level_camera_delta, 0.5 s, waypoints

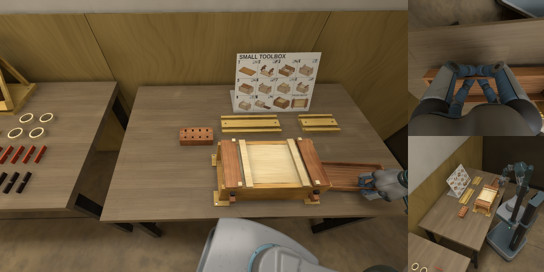R 645 707 251, -1 98 17, -66 -14 73, 9, tips 0 -13 155, 13 0 156, 0 15 156, -15 0 156. Base. Head 22 54. Camera 1546, 0 81 59, 100 0 0

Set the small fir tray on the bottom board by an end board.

R488501498500500501491t500518489i465503472m500463471r535503472 B500500500
